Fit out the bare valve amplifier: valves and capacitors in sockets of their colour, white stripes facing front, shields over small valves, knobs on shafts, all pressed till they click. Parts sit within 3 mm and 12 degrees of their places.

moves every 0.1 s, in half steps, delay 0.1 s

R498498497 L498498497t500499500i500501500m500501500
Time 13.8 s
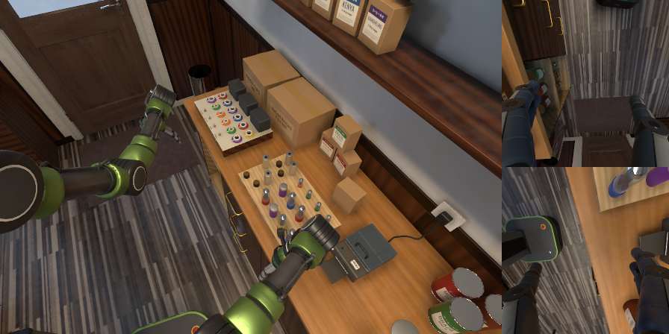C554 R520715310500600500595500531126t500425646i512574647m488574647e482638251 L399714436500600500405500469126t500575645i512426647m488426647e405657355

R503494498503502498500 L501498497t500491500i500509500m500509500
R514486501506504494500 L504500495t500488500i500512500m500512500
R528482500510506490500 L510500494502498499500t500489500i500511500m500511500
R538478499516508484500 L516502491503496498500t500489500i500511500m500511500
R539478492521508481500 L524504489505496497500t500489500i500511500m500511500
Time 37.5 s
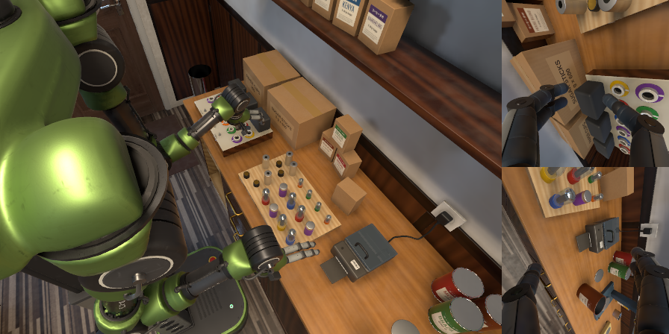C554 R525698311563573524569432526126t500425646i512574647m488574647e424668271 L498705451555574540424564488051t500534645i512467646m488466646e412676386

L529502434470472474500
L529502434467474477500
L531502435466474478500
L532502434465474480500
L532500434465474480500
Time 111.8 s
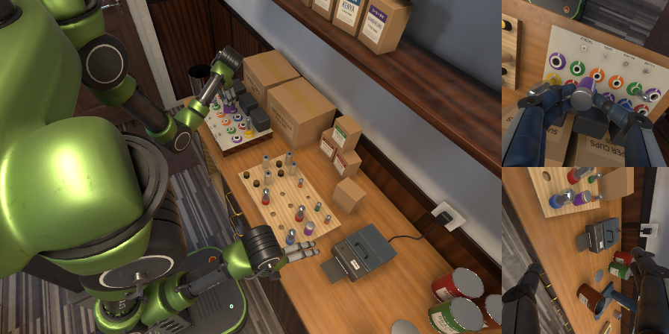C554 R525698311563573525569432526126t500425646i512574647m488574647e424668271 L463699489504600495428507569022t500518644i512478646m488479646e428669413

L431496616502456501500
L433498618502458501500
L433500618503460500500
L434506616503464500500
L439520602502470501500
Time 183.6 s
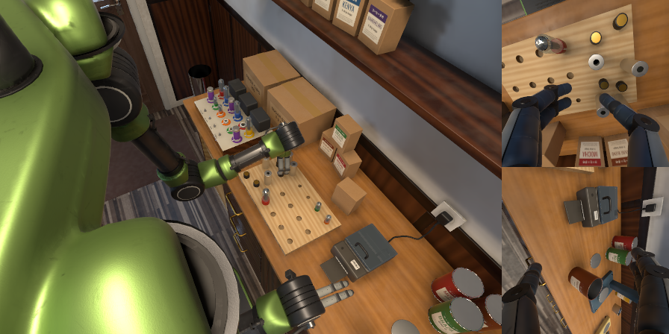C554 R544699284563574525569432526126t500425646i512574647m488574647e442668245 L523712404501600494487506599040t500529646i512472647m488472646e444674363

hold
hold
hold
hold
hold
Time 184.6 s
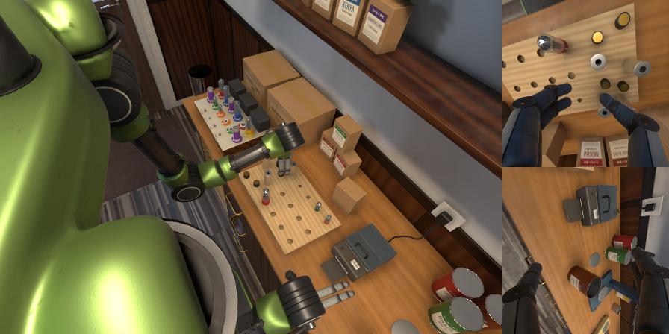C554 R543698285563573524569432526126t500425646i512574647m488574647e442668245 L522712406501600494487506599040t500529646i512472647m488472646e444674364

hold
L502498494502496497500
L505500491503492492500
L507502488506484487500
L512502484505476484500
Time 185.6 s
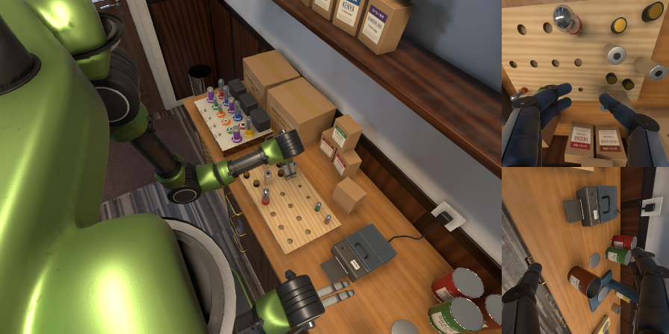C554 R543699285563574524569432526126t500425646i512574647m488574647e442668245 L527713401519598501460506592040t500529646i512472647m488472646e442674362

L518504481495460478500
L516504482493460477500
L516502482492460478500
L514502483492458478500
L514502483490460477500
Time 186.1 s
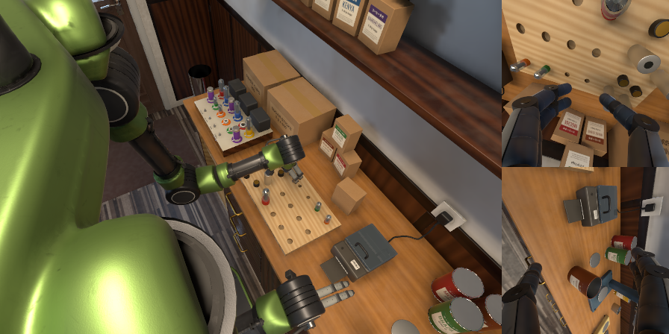C554 R543698285563573524569432526126t500425646i512574647m488574647e442668245 L532714397534594506436519575040t500529646i512472647m488472646e442675361

L514504483487460477500
L515502484487462477500
L515502484486462479500
L512502484485462478500
L512502484482462478500
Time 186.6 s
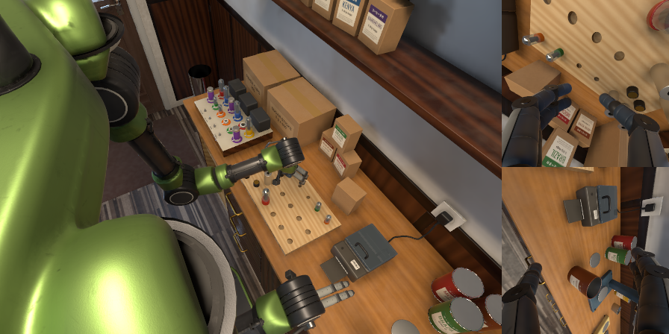C554 R543698285563573524569432526126t500425646i512574647m488574647e442668245 L536715394547588510422536551040t500529646i512472647m488472646e440675360

L514502486481460479500
L514502486479462481500
L515502484478462483500
L515502484477462484500
L515502484477462487500
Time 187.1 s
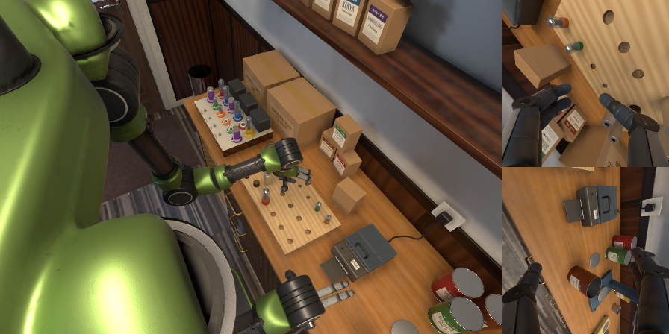C554 R543698285563573524569432526126t500425646i512574647m488574647e442668245 L540716391556582513418553520040t500529646i512472647m488472646e440675361

L515502484475462490500
L515502484473462492500
L517502485473462492500
L517502485473462492500
L515502484474462495500
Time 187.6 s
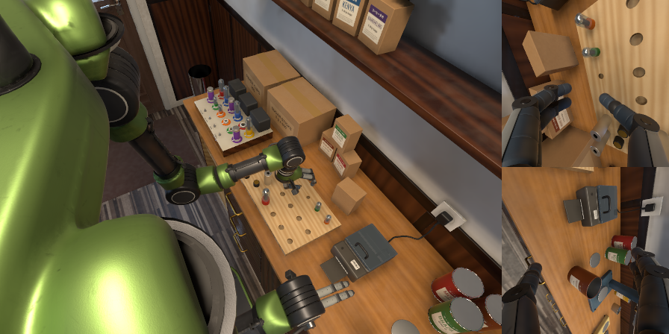C554 R543699285563574524569432526126t500425646i512574647m488574647e442668245 L544717387558580515421560486040t500529646i512472647m488472646e442674361

L515502484474462495500
L518502484473462499500
L518502484473462502500
L518502484473462505500
L518502484474462507500
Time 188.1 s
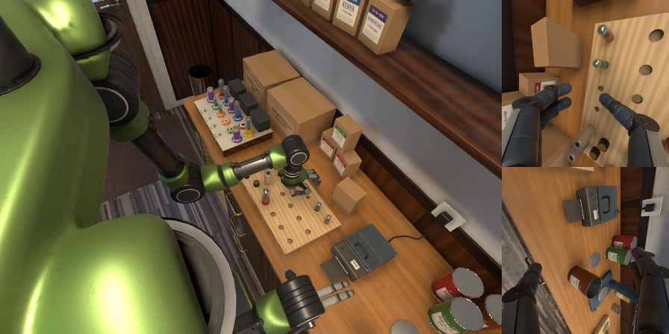C554 R543698285563573524569432526126t500425646i512574647m488574647e442668245 L548717384555582516431555452040t500529646i512472647m488472646e447673363

L519502482475462509500
L519502482476462511500
L521502481476462514500
L521502483478462518500
L521504483480464522500
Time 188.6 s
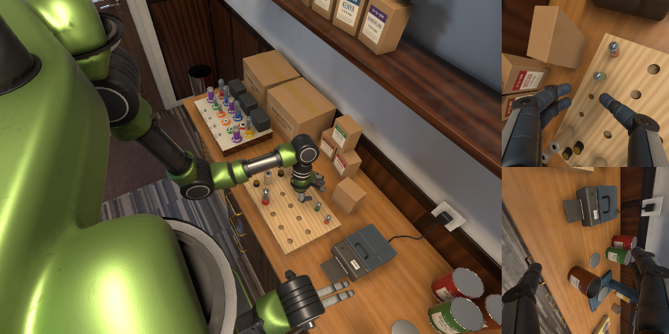C554 R543698285563573524569432526126t500425646i512574647m488574647e442668245 L552718380543589515446539425040t500529646i512472647m488472646e455671365

L522504485483468525500
L522504485486470530500
L520504485488474534500
L516506487490478535500
L514508488492482532500
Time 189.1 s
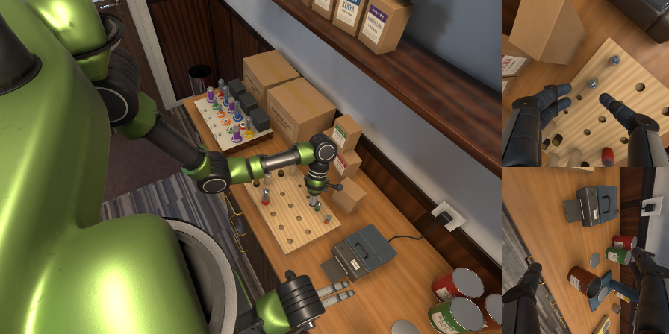C554 R543699285563574524569432526126t500425646i512574647m488574647e442668245 L557720377519597512459519411040t500529646i512472647m488472646e470665367

L512512492494490523500
L509518492498496516500
L504524495498500509500
L500526497
L497518500
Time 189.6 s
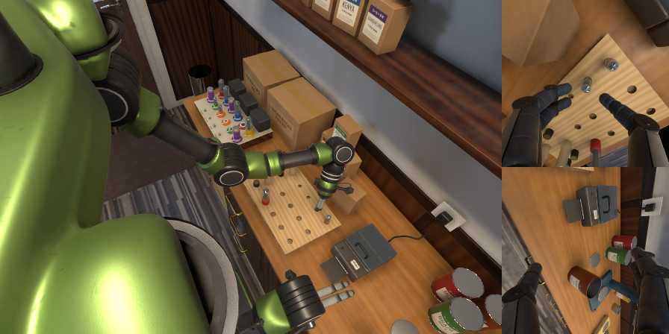C554 R543699285563574525569432526126t500425646i512574647m488574647e442668245 L559724375504599509463510408040t500529646i512472647m488472646e479659368

hold
L497502500
hold
hold
hold
L497506500t500495500i500506500m500504501
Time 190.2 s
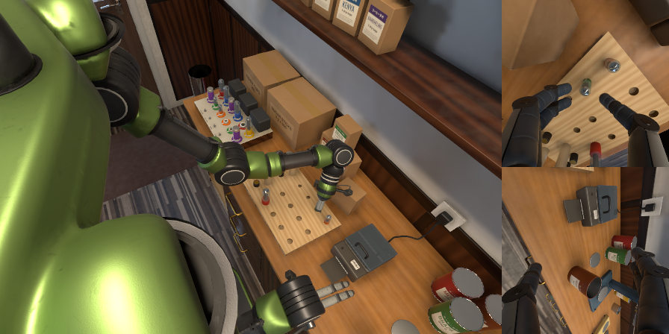C554 R543699285563574525569432526126t500425646i512574647m488574647e442668245 L559726375504600509462510408040t500529646i512472647m488472646e479659368

L497516500
L494528501t500495500i500506500m500505500
L497534500t500495500i500506500m500506500
L497534500t500495500i500506500m500506500
L497530500t500495500i500506500m500506500
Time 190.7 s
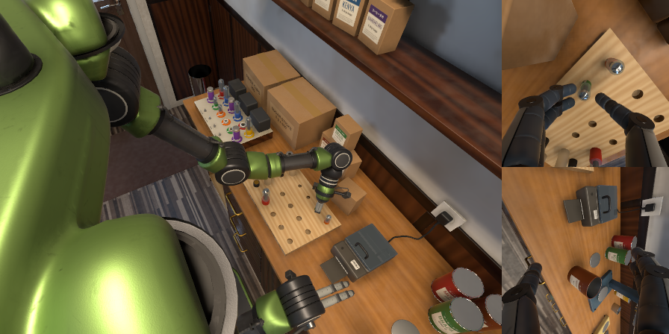C554 R543698285563573525569432526126t500425646i512574647m488574647e442668245 L558732375504600509462510408024t500521646i512481647m488480647e480659369

L497520500t500495500i500506500m500506500
Lt500495500i500506500m500506500
Lt500495500i500506500m500506500
Lt500497500i500506500m500506500
Lt500493498i500505498m500506498
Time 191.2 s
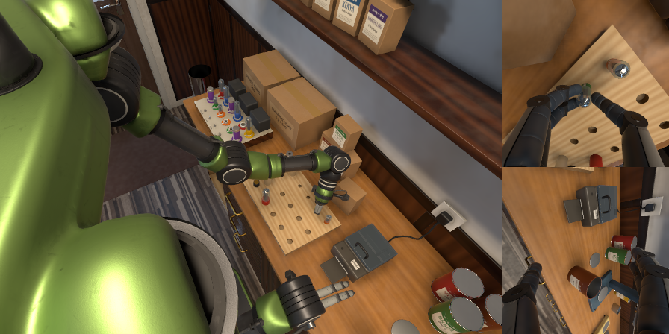C554 R543698285563573525569432526126t500425646i512574647m488574647e442668245 L558734375504600509462510408013t500516646i512487648m488486648e480658369

L498496499t500481491i500514493m500514493
L498486499501500498500t500471483i500522488m500522488
L497470500501502496500t500469481i500523487m500524487
L492458504503506487500i500524488m500525488
L485452509504510475500t500472484i500524487m500525487
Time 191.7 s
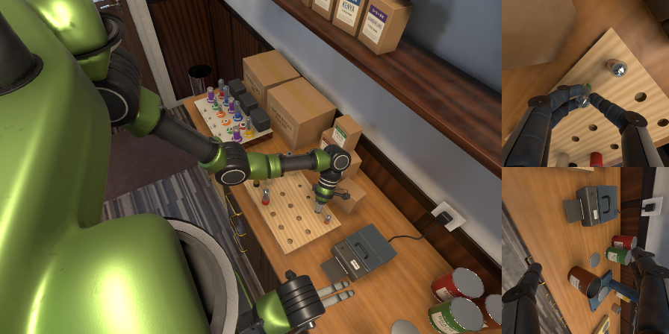C554 R543699285563574525569432526126t500425646i512574647m488574647e442668245 L558731376507599510462512408008t500513644i512489646m488487647e477660368

L475452519508514468500
L465452528510518465500m500526487
L456458539513522464500
L451464546516526464500
L446472552520528468500
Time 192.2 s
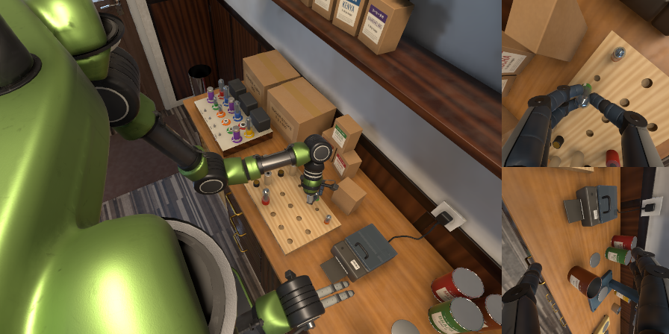C554 R543698285563573525569432526126t500425646i512574647m488574647e442668245 L552721382533593514454529416008t500513644i512489646m488487647e458670366

L444478555525530471500
L443482557529530477500
L443484559532532482500
L443484559534532489500
L443486559535532494500
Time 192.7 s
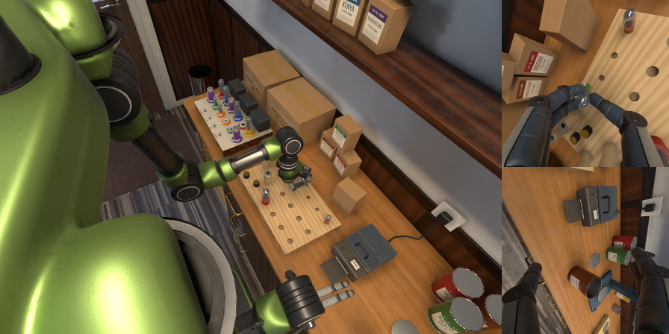C554 R543698285563573525569432526126t500425646i512574647m488574647e442668245 L540717395553582522443553437008t500513644i512489646m488487647e441675363

L443486559534532499500
L444488558534532502500
L445488556535532507500
L447488555534532512500
L449486554532532515500
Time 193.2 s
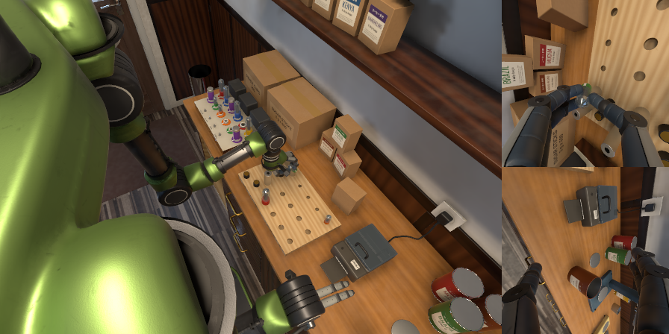C554 R543698285563573525569432526126t500425646i512574647m488574647e442668245 L529714408558577528430564468008t500513644i512489646m488487647e433676360

L449486554530532516500
L449486554529532521500
L451486553528532522500
L452486551526532525500
L452488551522534527500
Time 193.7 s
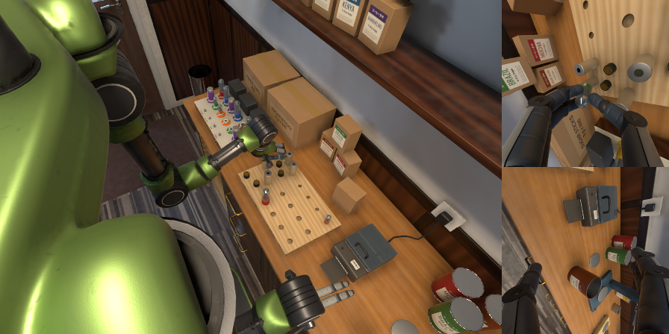C554 R543698285563573525569432526126t500425646i512574647m488574647e442668245 L518711420553579530417556500008t500513644i512489646m488487647e431676360

L453486552518534529500
L455486551515534530500
L456486549512534530500
L456486549510534533500
L456488549505534532500
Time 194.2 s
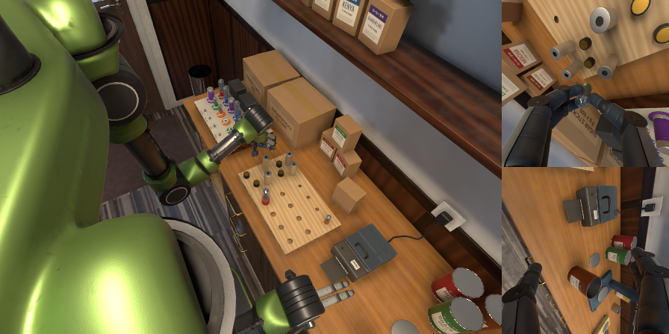C554 R543698285563573524569432526126t500425646i512574647m488574647e442668245 L508709431542587526411535528008t500513644i512489646m488487647e433675362

L456486549502534532500t500473485i500525487m500526486
L457486551498534532500
L455486551495536532500
L455486554495538529500
L452486554493538528500
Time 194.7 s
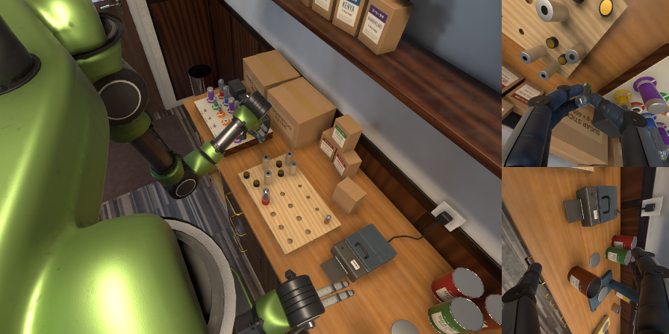C554 R543698285563573525569432526126t500425646i512574647m488574647e442668245 L499706442527595515416516552008t500513644i512489646m488487646e438675368

L451486556493540525500
L450484557491540524500
L446486559489542520500
L442484564491544518500
L438484568492544514500
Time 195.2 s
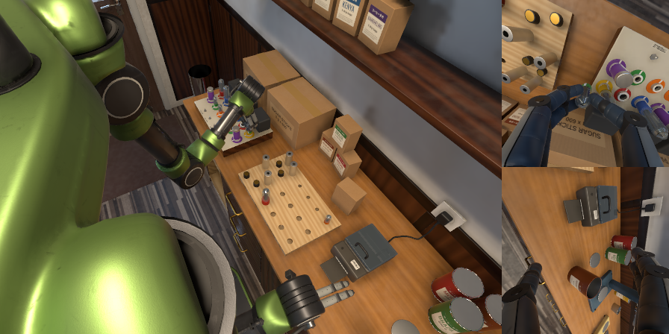C554 R543698285563573525569432526126t500425646i512574647m488574647e442668245 L487704455513599501434508575008t500513644i512489646m488487646e441673376

L435484573493544512500
L430492575493544509500
L430504575494542508500
L438522568496538505500
L447540557498532503500
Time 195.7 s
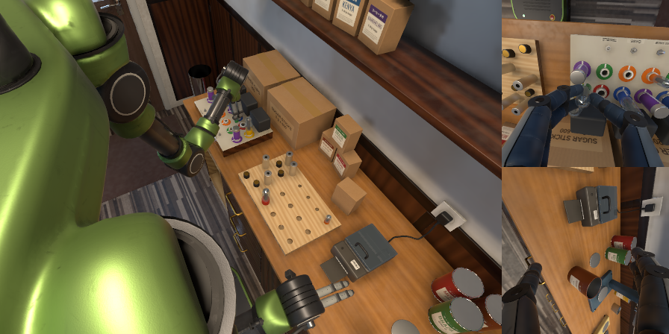C554 R543698285563573525569432526126t500425646i512574647m488574647e442668245 L473703471505600492461509591008t500513644i512489646m488487646e440671385

L463556537499526502500
L478562521500518500500
L489556507500510500500
L497542500
L498524499
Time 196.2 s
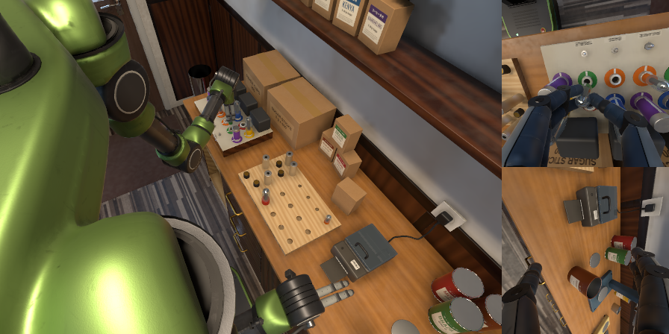C554 R543698285563574524569432527126t500425646i512574647m488574647e442668245 L468716476503599490473511596008t500513644i512489646m488487646e439671386

hold
hold
L498498496
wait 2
Lt500474486i500525486m500527486
hold
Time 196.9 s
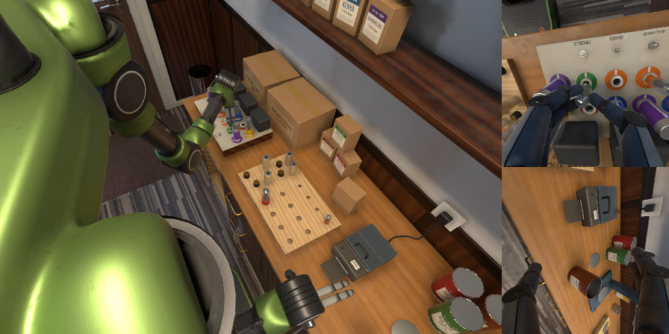C554 R543698285563573524569432526126t500425646i512574647m488574647e442668245 L468717476503599490473510596008t500513644i512489646m488487646e439671386

L500496497
hold
hold
L500498497
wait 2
L498508496
L498518496
L498522496
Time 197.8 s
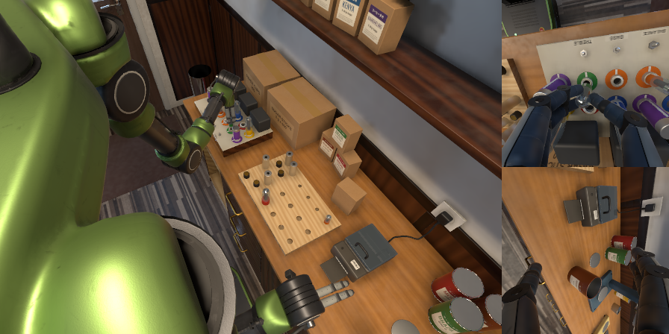C554 R543698285563573524569432526126t500425646i512574647m488574647e442668245 L468718476503599490473510596008t500513644i512489646m488487646e438671385

L497520498
L497516498
L497514498
L498516499
L498518499
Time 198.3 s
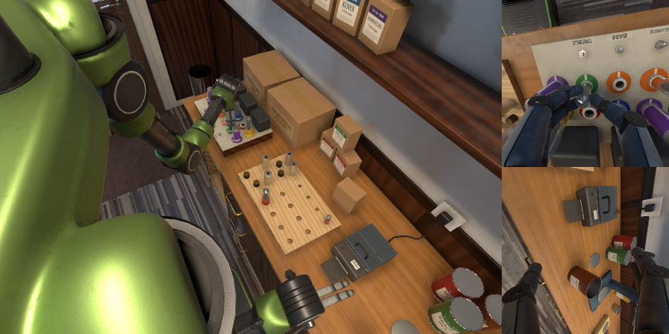C554 R543698285563573525569432526126t500425646i512574647m488574647e442668245 L468721476503599490473510596008t500513644i512489646m488487646e438671385

L498522499
L498524499
hold
L498516496
L498516496500500500500
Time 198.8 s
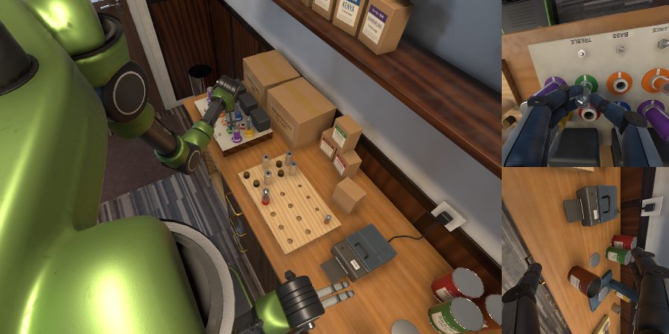C554 R543698285563573525569432526126t500425646i512574647m488574647e442668245 L468723476503600491473510596008t500513644i512489646m488487646e438671385

hold
hold
L497506498
L497496498
L497494498
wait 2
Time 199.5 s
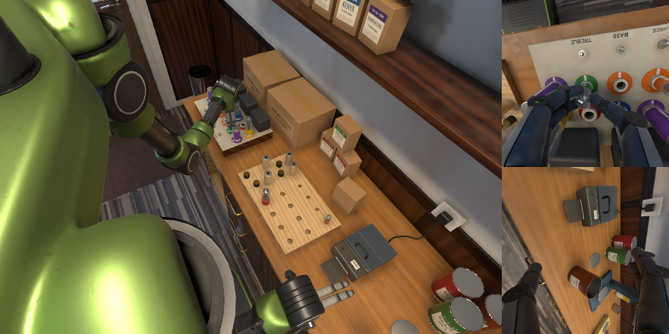C554 R543698285563574524569432527126t500425646i512574647m488574647e442668245 L468723476503599490473510596008t500513644i512489646m488487646e438671385

hold
L498498499t500480491i500519491m500521490
Lt500493497i500507497m500507497
Lt500501500i500499500m500499500
L500496497t500502500i500498500m500498500
